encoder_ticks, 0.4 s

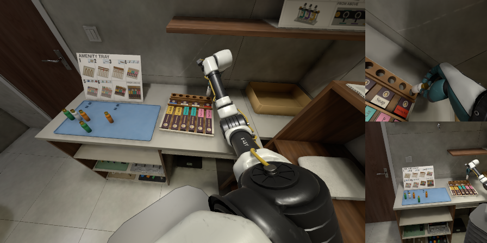R joints 45 37 77 14 -88 25, 556 -558 157, 1 0 -100, 78 -63 0, 12, tips 15 33 125, 21 60 124, 3 59 122, -10 40 66, -22 39 59. Torso joints 332. Base. Head -32 47. Camera 74 -50 579, 55 -35 -75, -52 -85 2
2564,2473,2923,2211,1042,2331,12,15,33,125,21,60,124,3,59,122,-10,40,66,-22,39,59,332,0,0,2048,1688,2580

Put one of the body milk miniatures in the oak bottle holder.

2563,2476,2922,2214,1043,2331,0,15,41,123,21,56,122,4,57,122,-10,40,65,-21,39,59,332,-1,1,2045,1689,2580
